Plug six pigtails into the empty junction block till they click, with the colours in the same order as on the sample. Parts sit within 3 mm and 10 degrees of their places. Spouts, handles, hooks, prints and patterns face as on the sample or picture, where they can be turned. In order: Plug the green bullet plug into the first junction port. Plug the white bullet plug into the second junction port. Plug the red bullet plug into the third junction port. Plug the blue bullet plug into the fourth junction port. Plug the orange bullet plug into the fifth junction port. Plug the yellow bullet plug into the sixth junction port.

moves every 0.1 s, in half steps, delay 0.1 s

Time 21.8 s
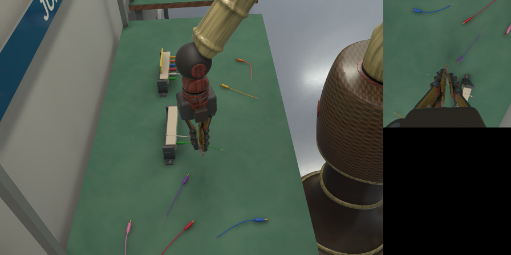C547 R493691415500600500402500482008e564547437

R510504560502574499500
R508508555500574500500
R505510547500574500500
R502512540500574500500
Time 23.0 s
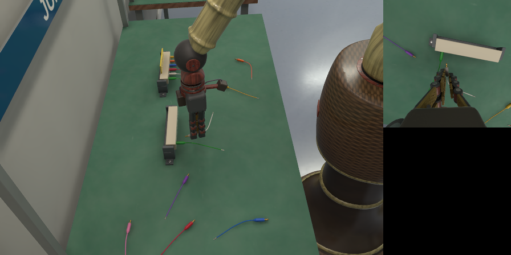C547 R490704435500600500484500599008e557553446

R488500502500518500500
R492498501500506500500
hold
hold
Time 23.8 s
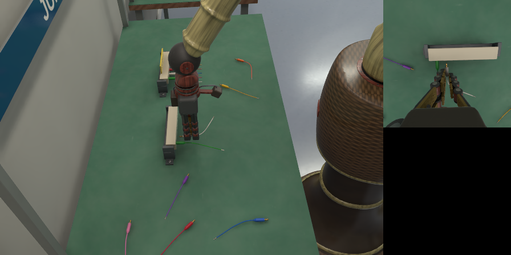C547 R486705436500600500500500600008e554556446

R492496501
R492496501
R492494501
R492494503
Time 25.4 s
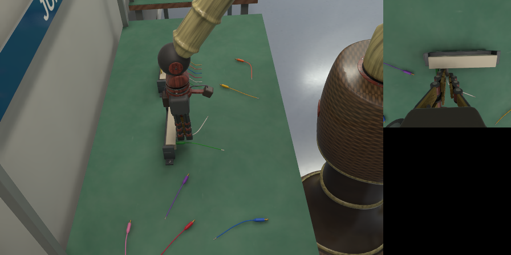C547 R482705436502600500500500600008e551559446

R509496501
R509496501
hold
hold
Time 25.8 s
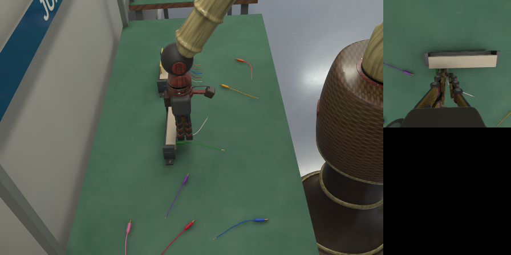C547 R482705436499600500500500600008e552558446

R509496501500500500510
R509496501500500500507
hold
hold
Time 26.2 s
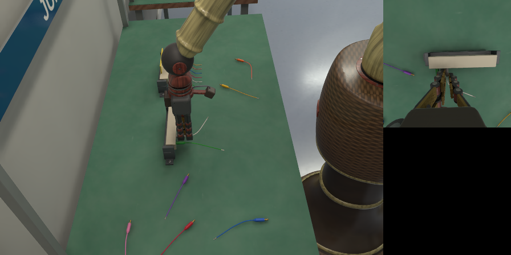C547 R482705436499600500500500600008e553557446

hold
hold
hold
hold
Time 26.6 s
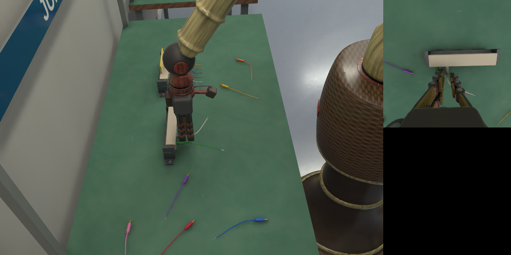C547 R483705436499600500500500600015e553557446

hold
hold
R504486500
R506478498
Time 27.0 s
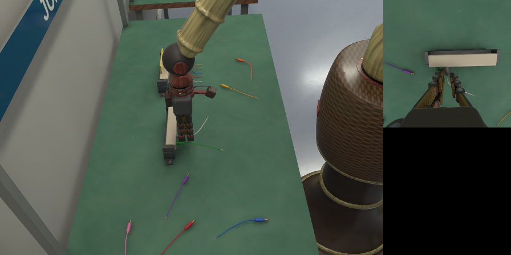C547 R483705436500600500500500600015e553557446

R507466491
R508460482
R506456464500512500500
R506460447499526498509
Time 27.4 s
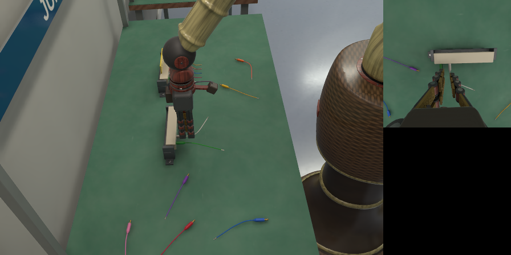C547 R483698433499600500501500600015e556554445

R504466430499542498500
R501472421500556500500
R500480415500566500500
R502486414498574501500
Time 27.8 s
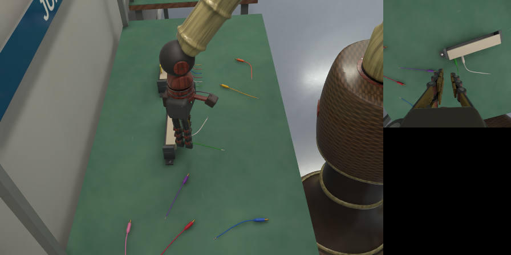C547 R483692417500600501534499594023e558551439

R500490415498576501500
R498490413498576501500
R500496413498576501500
R499500411498578501500
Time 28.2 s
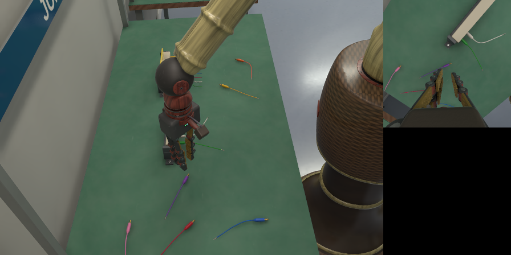C547 R483691399500600501579499562024e558554429

R498502413498578501500
R498504413498578501500
R499510417498576501500
R500514419498576501500
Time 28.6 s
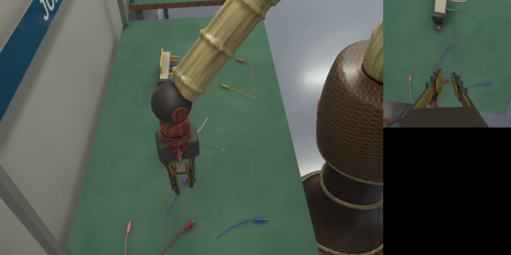C547 R482693380500600501600500510024e557559419

R500520430498578501500
R500526442499576503500
R500534460499570503500
R501536474498562501500
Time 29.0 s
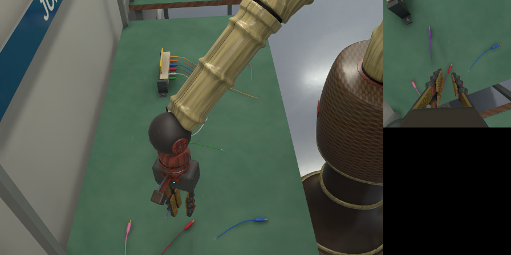C547 R481698365500600501590500456024e555567411

R502534489498550501500
R501526497499536503500
R503518501499520503500
R503510501498506501500
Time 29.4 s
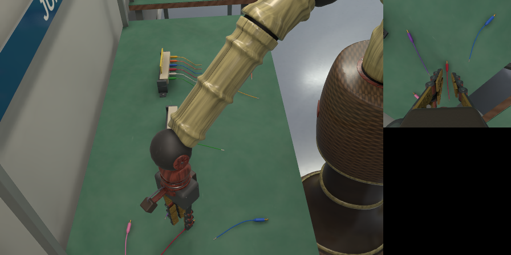C547 R481706363500600501571501429024e553573408

R503504501
hold
hold
hold
R503502503500498500500
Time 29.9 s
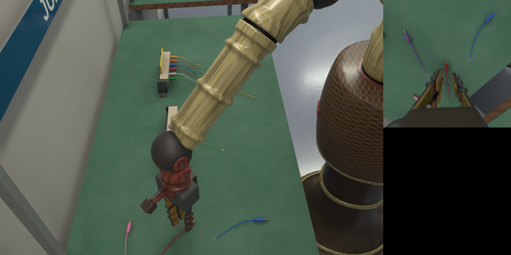C547 R481707363500600500570500429024e553574407

R503510503500496500500
R503518503500496500500
R503520501500496500500
R503518501
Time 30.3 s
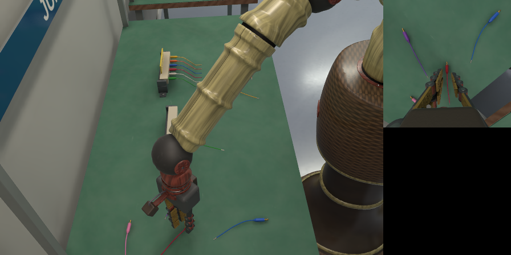C547 R481711363500600500572500430024e552575407

R503516501
R503512501
R503508501501500502476
R503502501
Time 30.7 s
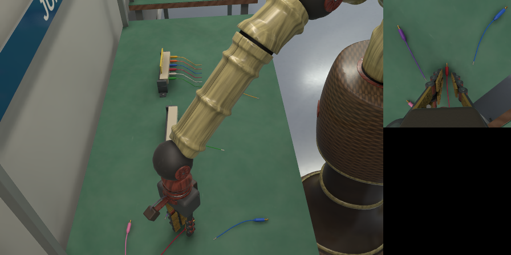C547 R481715363500600500572500431024e551578406

R503500501
hold
R501500502
hold
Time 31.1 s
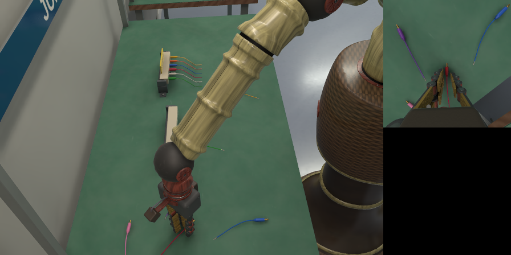C547 R481715363500600501572501431016e551579406

hold
R503498503
hold
hold
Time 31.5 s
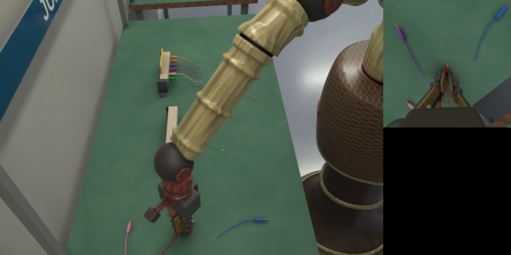C547 R481716363500600501572501431008e551579406

R503488503
R504478505
R502460510498500501500
R505452519500498500500
R506446534500488500500
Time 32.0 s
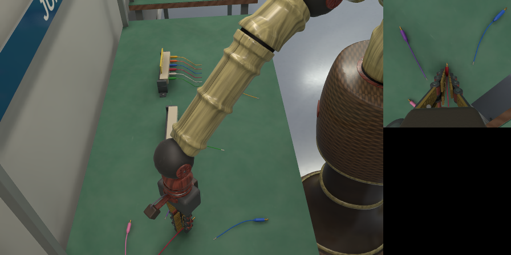C547 R481712364500600500572501431008e552576407

R508450550499474498500
R508454567499458498500
R509462582502446499500
R512472589502436499500
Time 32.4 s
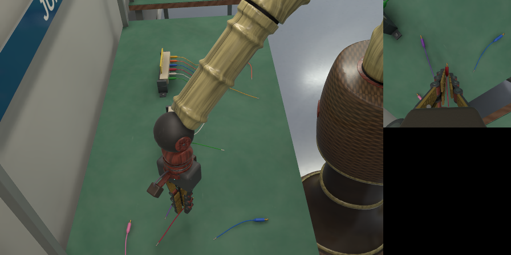C547 R482702374500600500584500445008e554566414

R512478589502428499500
R513486591502424499500
R511490594502424499500
R511494594500424500500
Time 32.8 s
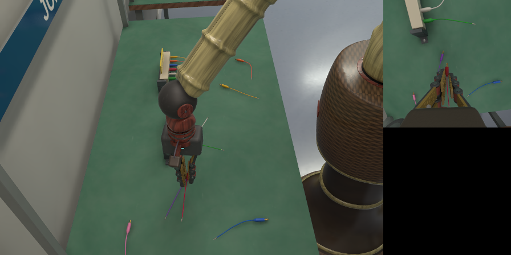C547 R484698392500600500600500493008e557558424

R511494594500424500500
R513496593502424499500
R511496594503424501500
R511498592503424501500
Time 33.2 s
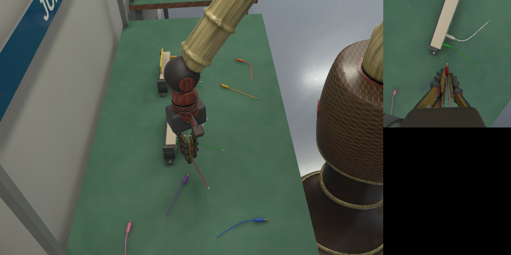C547 R486697412500600499589500546008e558554435

R512496589502424499500
R509496582502424499500
R506502574502426499500
R504508563502430499500
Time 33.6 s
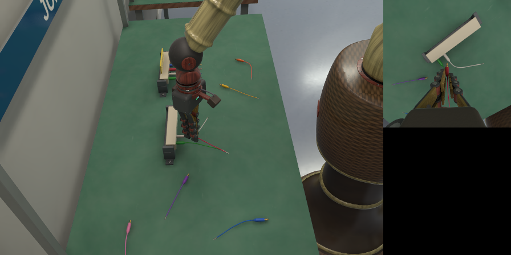C547 R488698431500600500551501586008e559551444

R501514549503438501500
R497520531501450502500
R494522519500464500500
R493518509500482500500
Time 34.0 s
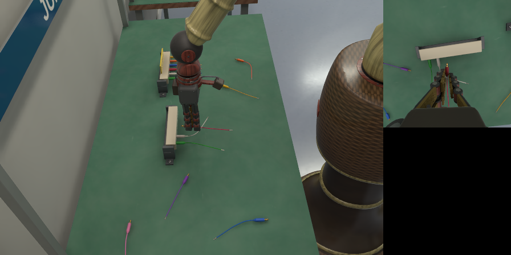C547 R488701441500600500508500600008e557553449

R495512504
R498502501
hold
hold
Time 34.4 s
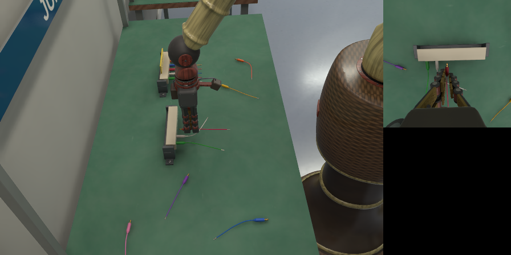C547 R486705442500600500500500600008e555555450

hold
R498500501
R494502500500498500500
R494502500
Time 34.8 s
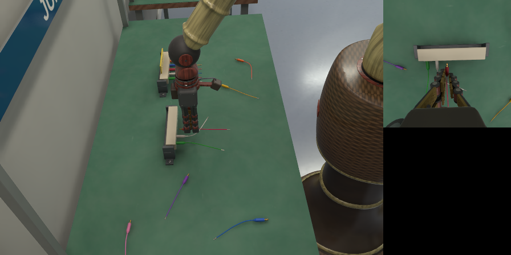C547 R486705442500600500500500600008e555555450

R494498500
R494496502
R492494501
R492496501
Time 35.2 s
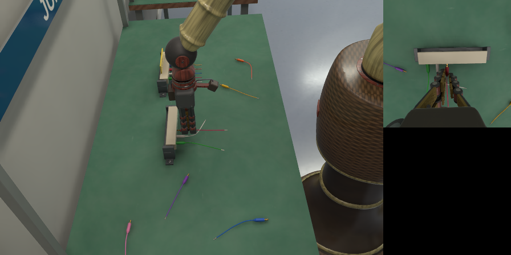C547 R484705442500600500500500600008e554557450

R490494502
R488494502
R485494501
R484494502
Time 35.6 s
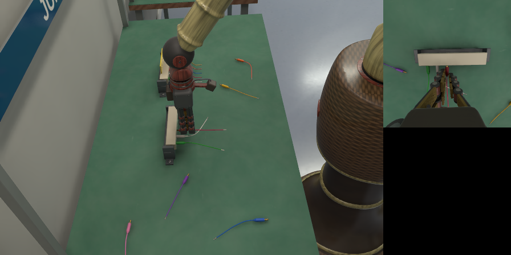C547 R483705442501600500499500600008e552558450

R479492501
R477492502
R475490501
hold
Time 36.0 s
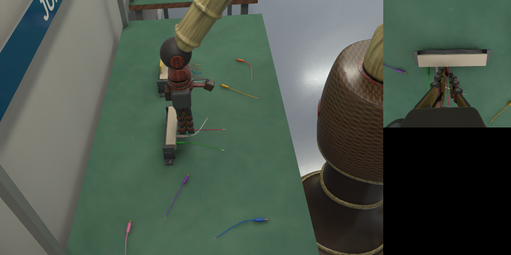C547 R483705442503600500499500600008e551559450

hold
R483492500
R492494501
R498496501
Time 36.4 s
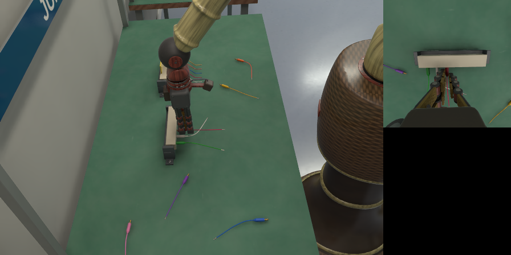C547 R482705442503600500500500600008e551559449

R503496501
R503496501
hold
R503496501
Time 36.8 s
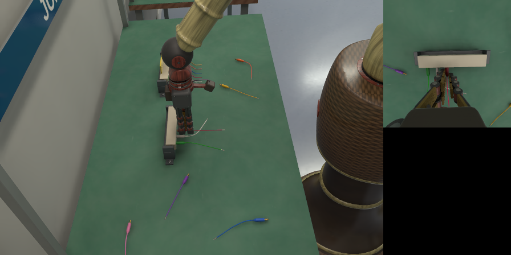C547 R482706442500600500500500600008e552558450

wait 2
R496494501
R492492501
R485490501
R483490500
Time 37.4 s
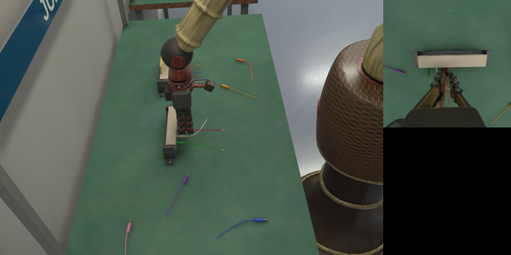C547 R482706442501600500500500600008e552558450

R478488499
R475488501
R475488501
hold
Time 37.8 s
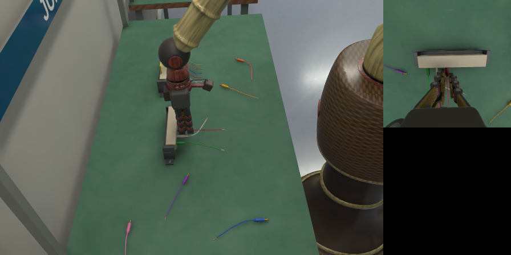C547 R482705442503600500500500600008e551559449

R485490501
R496494500
R503496501
R507496502
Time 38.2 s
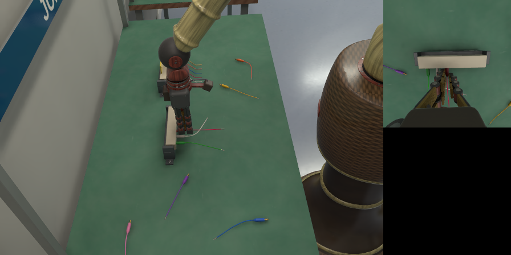C547 R482705442502600500500500600008e551559450

R507496502
hold
hold
hold
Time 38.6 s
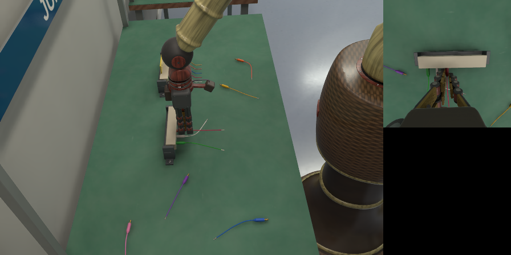C547 R482706442500600500500500600008e552558450

R507496502500500500510
R507496502500500500507
hold
hold
hold
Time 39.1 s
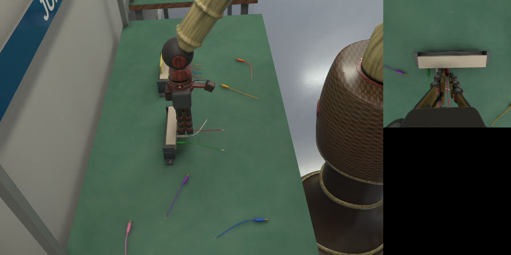C547 R482706442500600500500500600010e553557450

R503496501
hold
hold
hold
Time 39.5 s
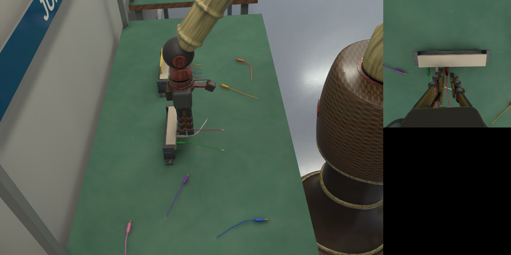C547 R483705442500600500500500600015e553557450

hold
R504488500
R506480500
R509470497
R512464491
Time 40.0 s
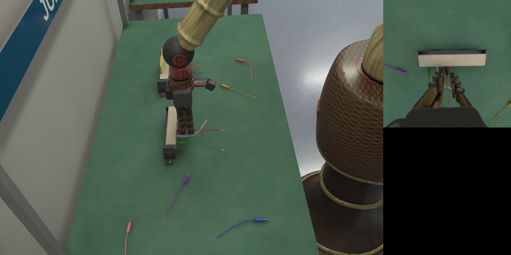C547 R483704442500600500500500600015e554556450

R518458480500488500500
R526458471500474500509
R533460458500458500500
R538466447500446500500
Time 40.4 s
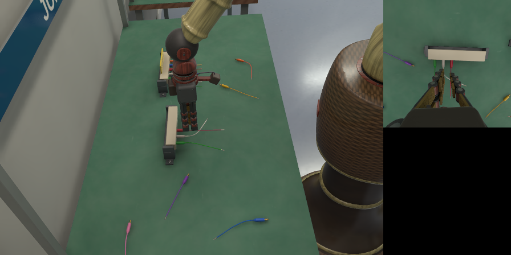C547 R486696438500600500491500600015e559551448

R542476440500434500500
R542484435500428500500
R543490433499426498500
R543492431499426498500
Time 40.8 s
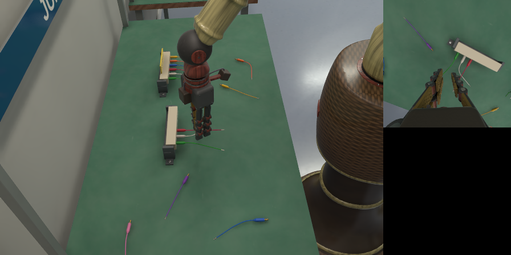C547 R494692425499600500448499585024e566546442

R541494432500424500500
R541496433500424500500
R543498433499426498500
R543498433499426498500
